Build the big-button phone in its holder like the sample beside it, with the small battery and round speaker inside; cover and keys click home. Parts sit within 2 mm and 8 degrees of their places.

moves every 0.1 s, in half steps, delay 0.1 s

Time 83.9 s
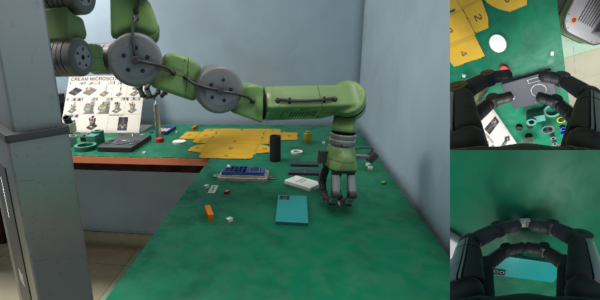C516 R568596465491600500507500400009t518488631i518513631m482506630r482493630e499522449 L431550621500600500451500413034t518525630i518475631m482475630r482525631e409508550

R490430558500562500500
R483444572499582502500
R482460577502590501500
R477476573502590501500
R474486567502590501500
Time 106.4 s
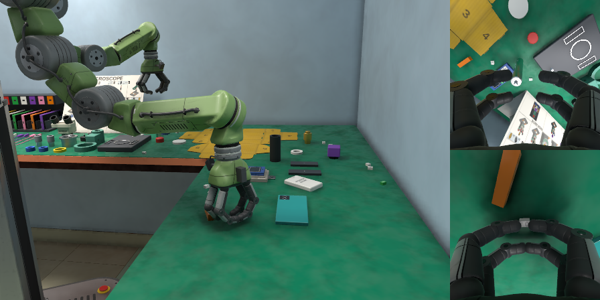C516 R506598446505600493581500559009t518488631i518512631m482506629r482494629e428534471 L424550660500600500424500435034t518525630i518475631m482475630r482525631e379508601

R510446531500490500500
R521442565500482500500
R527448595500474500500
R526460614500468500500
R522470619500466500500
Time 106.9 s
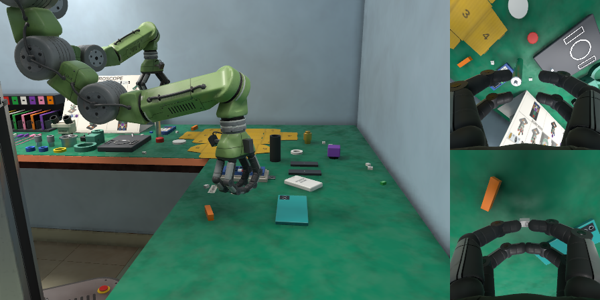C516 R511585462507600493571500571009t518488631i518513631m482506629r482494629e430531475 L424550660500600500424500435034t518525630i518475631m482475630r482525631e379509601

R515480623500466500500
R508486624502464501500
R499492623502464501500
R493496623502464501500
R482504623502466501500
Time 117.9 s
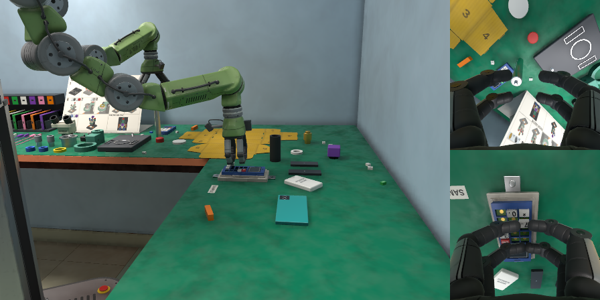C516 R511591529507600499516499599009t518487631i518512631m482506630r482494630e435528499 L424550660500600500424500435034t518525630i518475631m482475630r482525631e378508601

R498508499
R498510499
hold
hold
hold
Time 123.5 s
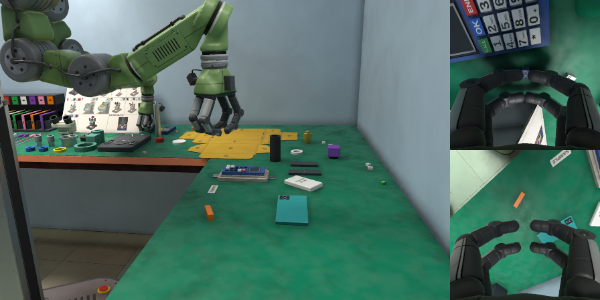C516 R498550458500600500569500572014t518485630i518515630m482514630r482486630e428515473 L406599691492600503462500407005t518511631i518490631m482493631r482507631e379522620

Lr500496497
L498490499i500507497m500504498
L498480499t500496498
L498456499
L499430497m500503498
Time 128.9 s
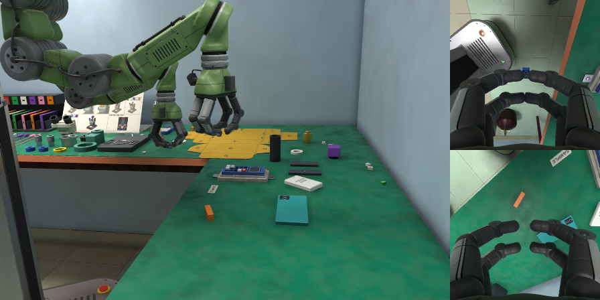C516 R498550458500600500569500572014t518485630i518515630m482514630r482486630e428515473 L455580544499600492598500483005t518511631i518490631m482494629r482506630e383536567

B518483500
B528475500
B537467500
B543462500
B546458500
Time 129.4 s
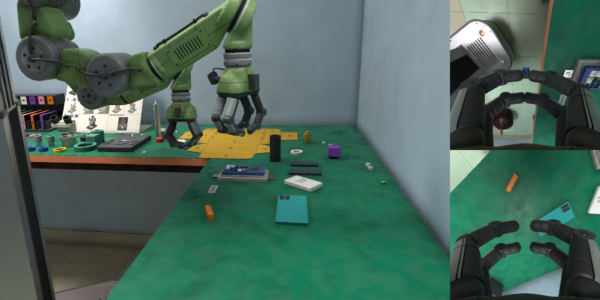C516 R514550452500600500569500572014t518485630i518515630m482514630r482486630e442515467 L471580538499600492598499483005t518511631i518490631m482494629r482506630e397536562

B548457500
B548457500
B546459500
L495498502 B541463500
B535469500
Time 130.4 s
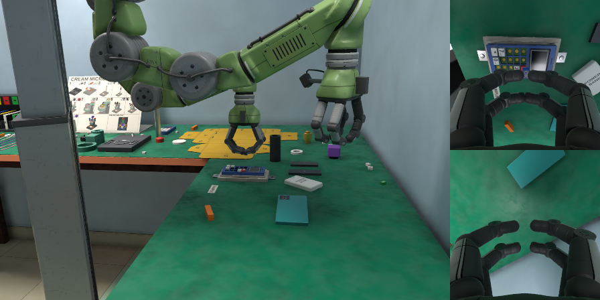C516 R559551434499600500569500572014t518485630i518515630m482514630r482486630e488515449 L516580520499600492598500483005t518511631i518490631m482494629r482506630e443536543

hold
hold
hold
hold
hold
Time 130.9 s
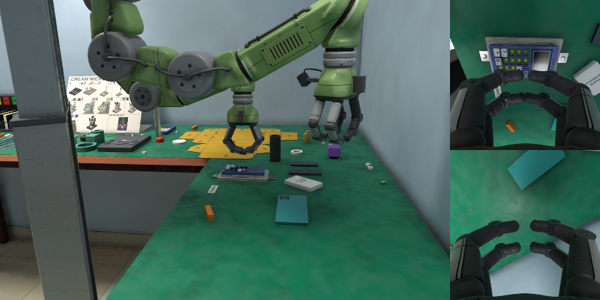C516 R559550434500600500569500572014t518485630i518515630m482514630r482486630e488515449 L515580520499600492598500483005t518511631i518490631m482494629r482506630e443536543

hold
hold
hold
L500522500
L501544498
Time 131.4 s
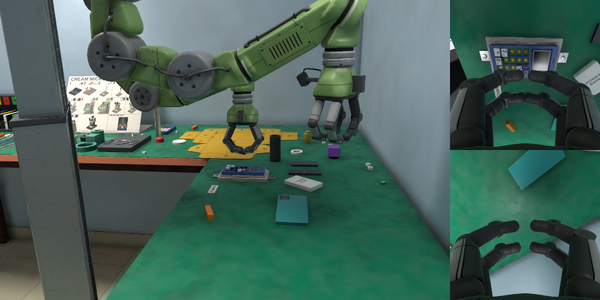C516 R558550434500600500569500572014t518485630i518515630m482514630r482486630e488515449 L515580520499600492598500483005t518511631i518490631m482494629r482506630e443536543

L498546499
L497534501
L497516501498500499500
L497504501
hold
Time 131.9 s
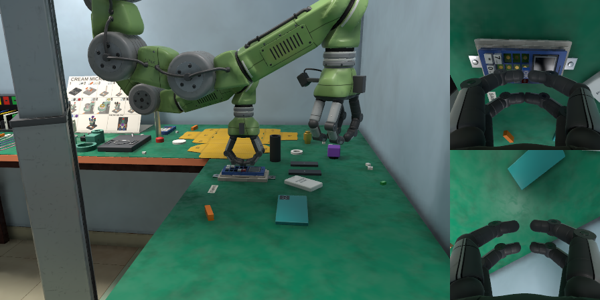C516 R558550434500600500569500572014t518485630i518515630m482514630r482486630e488515449 L515589520498600491598500483005t518511631i518490631m482494629r482506630e442539543

hold
L497504501501498498500
L496508500500496496500
L496508500
L497508501
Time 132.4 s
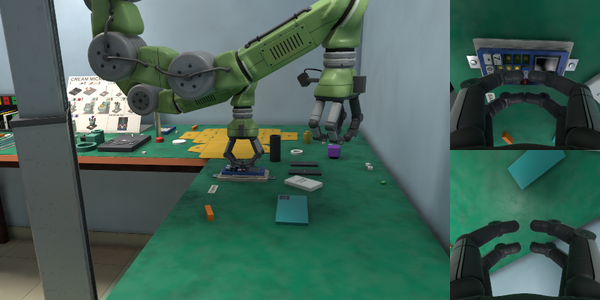C516 R559550434500600500569500572014t518485630i518515630m482514630r482486630e488515449 L515591520500600491599498484005t518511631i518490631m482494629r482506630e441539544

L497508501
L497510501
hold
hold
hold
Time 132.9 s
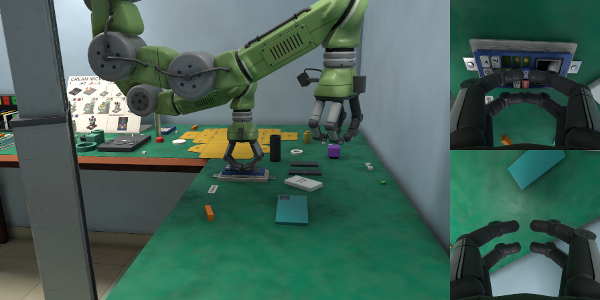C516 R559550434500600500569500572014t518485630i518515630m482514630r482486630e488515449 L515593520500600491599498484005t518511631i518490631m482494629r482506630e440540544

Lt500496498i500505498m500502499r500497499
Lt500499499i500502499m500501499r500499499
Lt500501500i500499500m500499500r500501500
Lt500502500i500498500m500499500
Lt500503500i500497500m500498500r500502500
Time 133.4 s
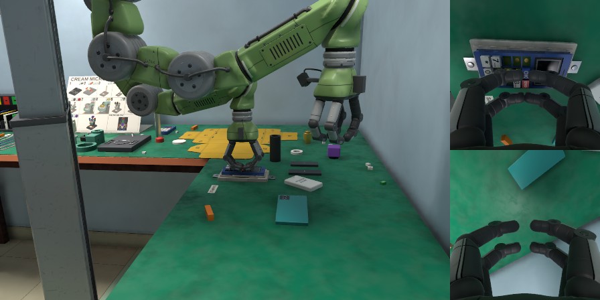C516 R559550434500600500569500572014t518485630i518515630m482514630r482486630e488515449 L515593520500600491599498484005t518511631i518490632m482493630r482507630e440540544

Li500497499m500495500r500505500
Lt500500499r500505500
Lm500496501
L498498499
L498490499
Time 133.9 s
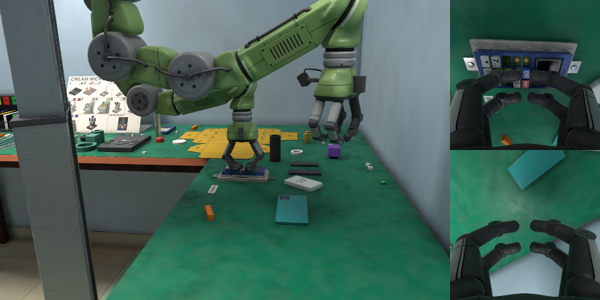C516 R559550434500600500569500572014t518485630i518515630m482514630r482486630e488515449 L515593520500600491599498484010t518513630i518487631m482488630r482512630e440540544

L499482502500498500500
L505470510500482500500
L510462521500462500500
L516460531500440500500
L520464539502424501500
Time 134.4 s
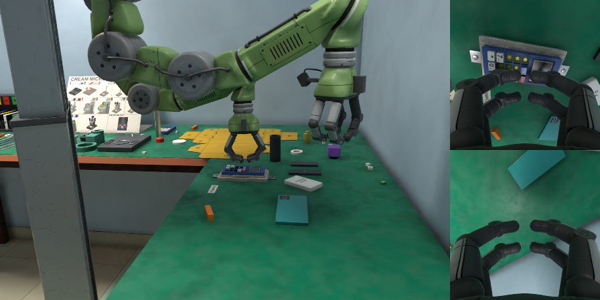C516 R559550434500600500569500572014t518485630i518515630m482514630r482486630e488515449 L517586523502600491600498503010t518513630i518487631m482487630r482512630e441538544

L523468541502416501500
L523474542502416501500
L521478542500416500500
L520480544500416500500
L521480542500416500500
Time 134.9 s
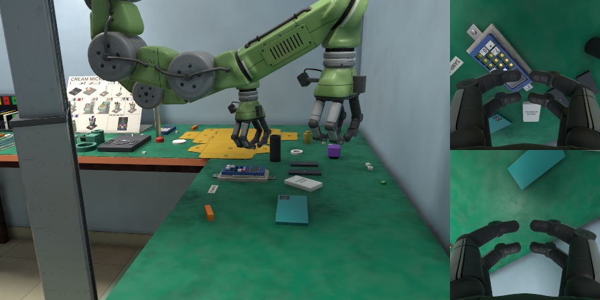C516 R559550434500600500569500572014t518485630i518515630m482514630r482486630e488515449 L523579533507600496570499571010t518513630i518487631m482487630r482512630e444535546

L520482544500416500500
L520484544499416502500
L520484544499416502500
L518484543502416501500e523486506
L518486545502416501500e524488509
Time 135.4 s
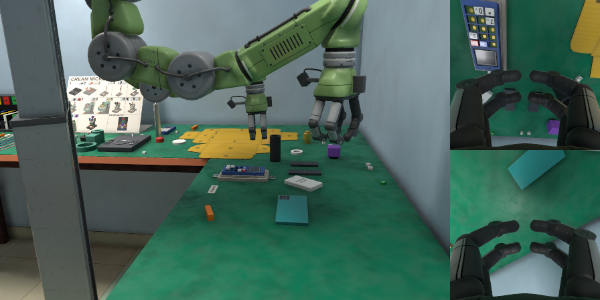C516 R559550434500600500569500572014t518485630i518515630m482514630r482486630e488515449 L529575545507600501501499600010t518513630i518487631m482487631r482512630e449530548

L515488546500416500500
L515490546498416499500
L515490546498416499500
L515492546500416500500
L515492546500416500500
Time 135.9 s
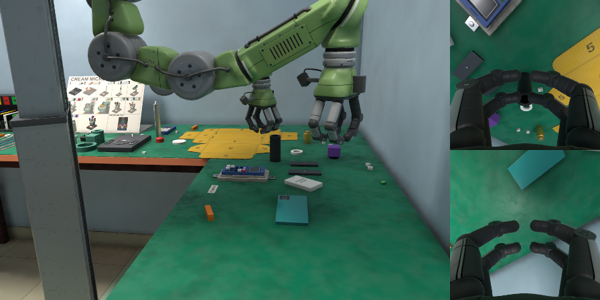C516 R559550434500600500569500572014t518485630i518515630m482514630r482486630e488515449 L534572557504600504431500573010t518513630i518487631m482487631r482512630e455525551

L513494545498416499500
L512494547498416499500
L511498547500416500500
L511498547500416500500e523484519
L508502548499416497500e522488521
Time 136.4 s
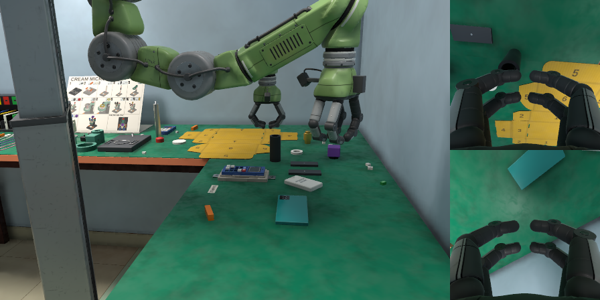C516 R559550434500600500569500572014t518485630i518515630m482514630r482486630e488515449 L538571569499600505400499504010t518513630i518487631m482487631r482512630e461519555

L508506548499416497500e520488522
L508510548501418498500
L508516543501426498500
L506520536499438497500
L503526527501454498500
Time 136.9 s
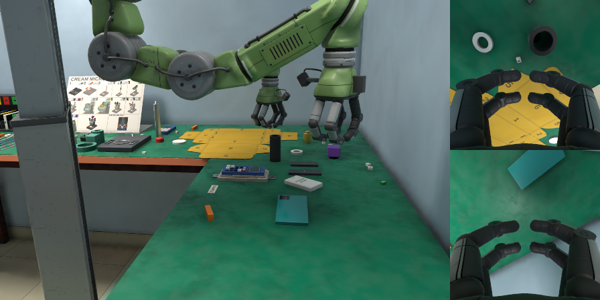C516 R559550434500600500569500572014t518485630i518515630m482514630r482486630e488515449 L540575581497600503423500437010t518513630i518487631m482487631r482512630e466515561

L500530517500472500500
L499520508501486498500
L497506503
hold
L496498500500502500500
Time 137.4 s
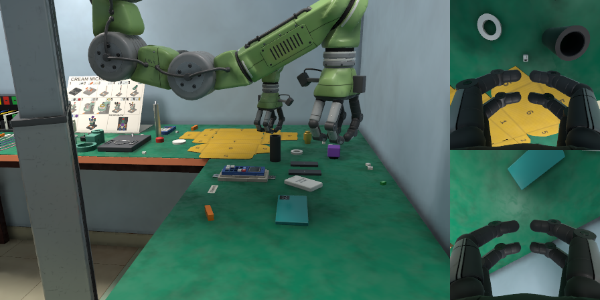C516 R559550434500600500569500572014t518485630i518515630m482514630r482486630e488515449 L541579584498600502436500423010t518513630i518487631m482487631r482512630e468516563

L498502499t500501500i500499500m500498500r500502500
L498522499
L496544500500502500500i500499500m500499500
L496558500
L497560501
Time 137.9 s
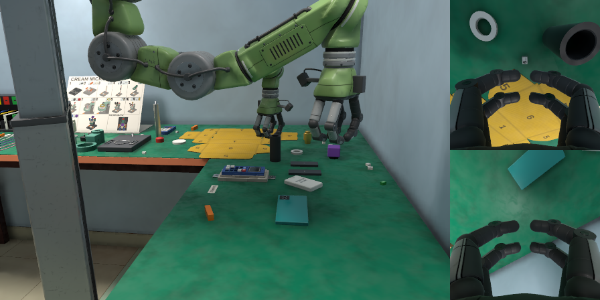C516 R559550434500600500569500572014t518485630i518515630m482514630r482486630e488515449 L540586584497600502435500424012t518514630i518486631m482486631r482514630e468517563

L496554500
L496544500
L498530499
L498522499
L498510499
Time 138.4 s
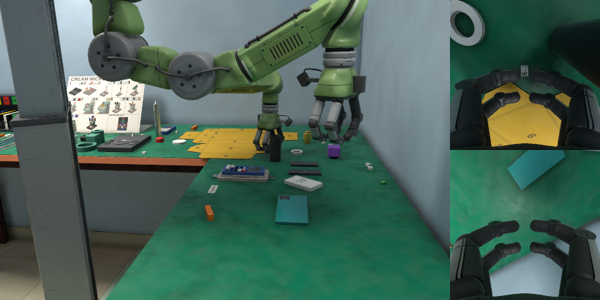C516 R559550434500600500569500572014t518485630i518515630m482514630r482486630e488515449 L540598584497600502435500424012t518514630i518486631m482486631r482514630e469520563

L497502501
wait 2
Lt500495500i500505500m500505500r500496500
hold
Li500505500m500505500r500495500
Lt500499500m500505500r500495500
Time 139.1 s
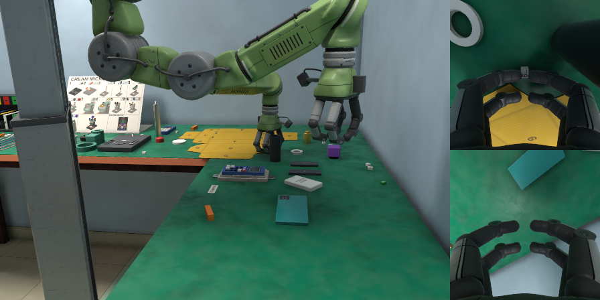C516 R558550434500600500569500572014t518485630i518515630m482514630r482486630e488515449 L540599584497600502435500424005t518510630i518489631m482489631r482512630e469521563

Lt500501500i500500499m500505500r500495500
Lm500505500r500495500
Lt500499499i500503498m500501499r500499499
Lt500496498i500507497m500504497r500496497
L498494499m500505496
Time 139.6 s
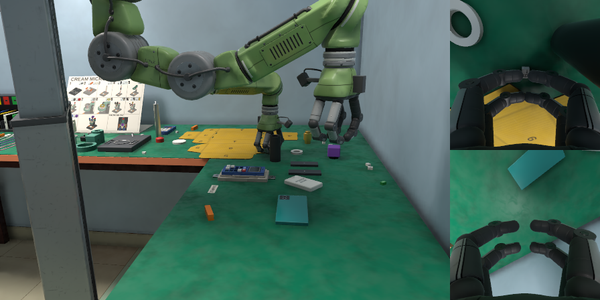C516 R559550434500600500569500572014t518485630i518515630m482514630r482486630e488515449 L540599584497600502435500424005t518511631i518490630m482494631r482507631e469521563

L498488499
L497468501
L497442501m500504498
L497418501
L498400499
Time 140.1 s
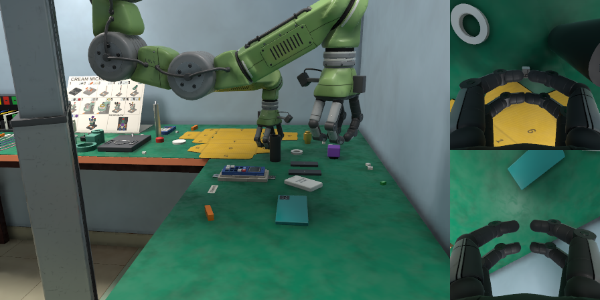C516 R559550434500600500569500572014t518485630i518515630m482514630r482486630e488515449 L540593584498600502435500424005t518511631i518490631m482494630r482507630e468519563

L492404493499504502500e499478497
L482424480499512502500
L463452456499524502500
L441476429499540502500
L429498408499550502500
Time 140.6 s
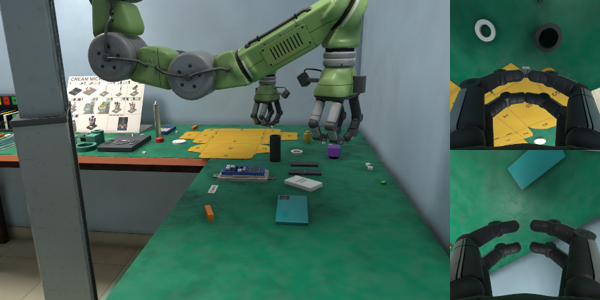C516 R559550434500600500569500572014t518485630i518515630m482514630r482486630e488515449 L537572580498600503428501430005t518511631i518490631m482494630r482507630e463516560

L428514399499554502500
L434528395499554502500
L441536395499552502500
L445540395497552501500
L449544394497552501500
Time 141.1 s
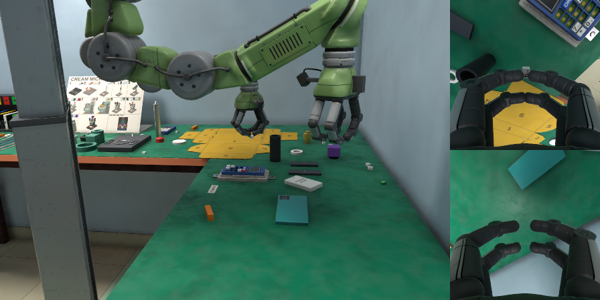C516 R558550434500600500569500572014t518485630i518515630m482514630r482486630e488515449 L520575554500600504405501470005t518511631i518490631m482494630r482507630e444523550

L456546399499548502500
L464542412499542502500
Re500498500 L472538430497532501500e485522488
L482530451498524499500
L489520472498514499500
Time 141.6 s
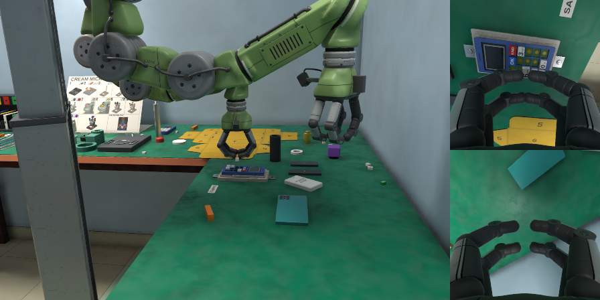C516 R558550434500600500569500572014t518485630i518515630m482514630r482486630e488515449 L510587529500600504400500510005t518511631i518490631m482494630r482507630e435529545

L495508490
hold
L497500501
hold
hold
L498504499
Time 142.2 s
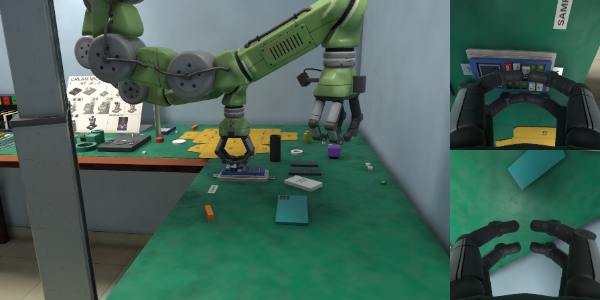C516 R559550434500600500569500572014t518485630i518515630m482514630r482486630e488515449 L509589526501600503401500516005t518511631i518490631m482494630r482507630e434531544

L500510500
L499510502
L497508501
L497506501
L497506501
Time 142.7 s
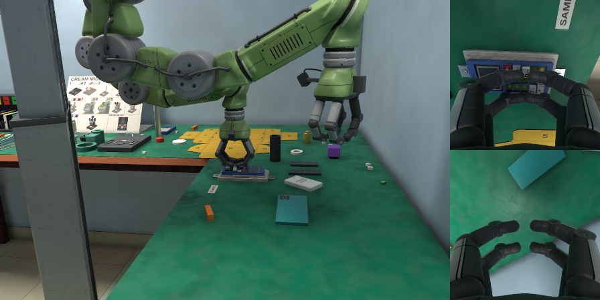C516 R559550434500600500569500572014t518485630i518515630m482514630r482486630e488515449 L509592525500600503401500516005t518511631i518490631m482494630r482507630e435531544

hold
hold
hold
hold
L498502499
hold
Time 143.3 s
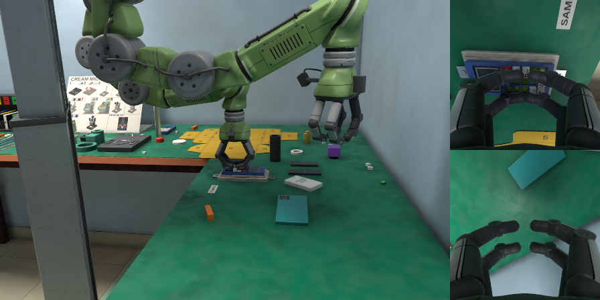C516 R559550434500600500569500572014t518485630i518515630m482514630r482486630e488515449 L509592525501600503401500516005t518511631i518490631m482494630r482507630e435531544

L497502501
hold
hold
hold
Lt500498499i500503498m500502499r500498499
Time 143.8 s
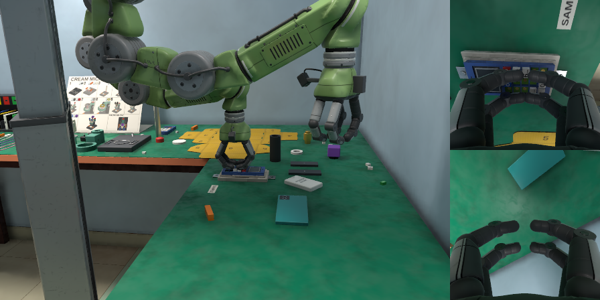C516 R559550434500600500569500572014t518485630i518515630m482514630r482486630e488515449 L509593525501600503401500516005t518511631i518490631m482494630r482507630e435531544

Lt500500499i500500501m500501500r500499500
Lt500501500i500499500m500499500r500501500
Lt500502500i500498500m500498500r500502500
Lt500503500i500497500m500498499r500503499
Li500496500m500497499
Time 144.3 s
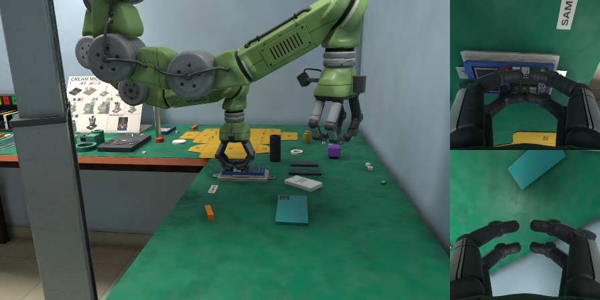C516 R558550434500600500569500572014t518485630i518515630m482514630r482486630e488515449 L509593525501600503401500516007t518512631i518489630m482493630r482508630e435531544

Lm500498500r500502500
Li500497500
L500494500i500498501
L499488502
L500480517500496500500i500501500m500497500r500502500
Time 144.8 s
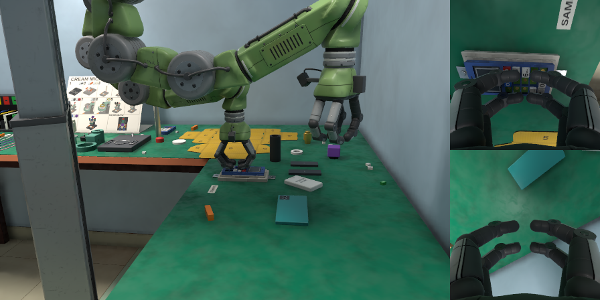C516 R559550434500600500569500572014t518485630i518515630m482514630r482486630e488515449 L509592525501600503401500516013t518514631i518485631m482490630r482510630e435531544

L503474544500488500500t500499500r500502501
L506468577500478500500r500502501
L506468606502470501500i500501500m500498501
L506466624503464499500
L502468629503460499500
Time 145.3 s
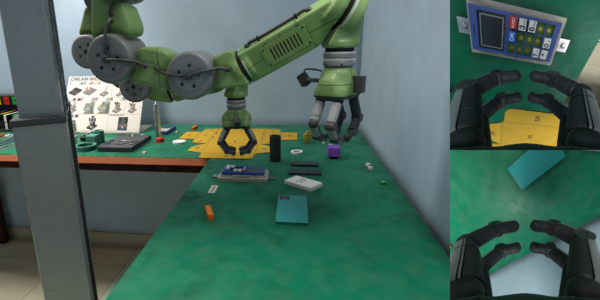C516 R558550434500600500569500572014t518485630i518515630m482514630r482486630e488515449 L511585543500600504400500498011t518513631i518486631m482487630r482512630e434529547

L500466628502458501500
L493468629504458501500
L487468629504456501500
L481468627504456501500
L475468627504454501500
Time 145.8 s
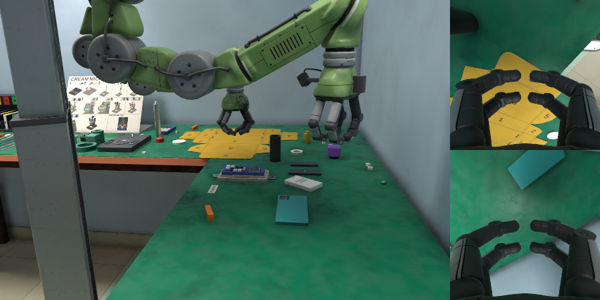C516 R559550434500600500569500572014t518485630i518515630m482514630r482486630e488515449 L510577577498600504408500460011t518513631i518487631m482487631r482512630e437525554

L469468625504452501500
L462468622504452501500
L455468622504452501500
L446468619504450501500
L439468614503448503500
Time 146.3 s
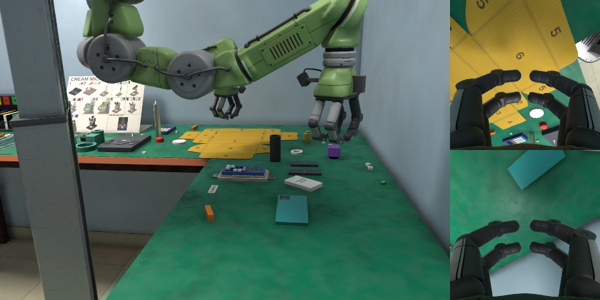C516 R558550434500600500569500572014t518485630i518515630m482514630r482486630e488515449 L500569609495600504433499426011t518513631i518487631m482487631r482512630e440519563

L430470609503448503500
L423470604503450503500
L415472597503450503500
L407474591503450503500
L401474585503450503500
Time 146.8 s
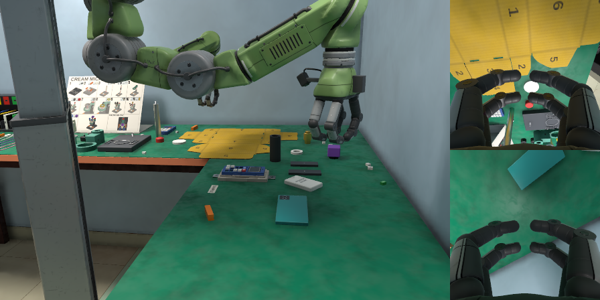C516 R558550434500600500569500572014t518485630i518515630m482514630r482486630e488515449 L481561637491600501474499403011t518513631i518487631m482487631r482512630e439512575

L396474579501450503500
L393478571501452503500
L387480565501452503500
L382482559500454504500
L380484554500456504500
